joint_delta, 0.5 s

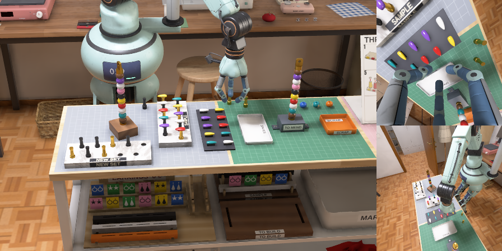R joints -41 42 85 -7 48 -70, 421 373 103, 0 -1 -100, -42 91 -1, 32, tips 0 -24 146, 21 12 147, -20 12 147. Torso joints 287. Base. Camera 1926 93 965, -84 8 -54, 8 100 1

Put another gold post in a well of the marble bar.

R393508541488464618501t500500500i500500500m500500500 B500500500
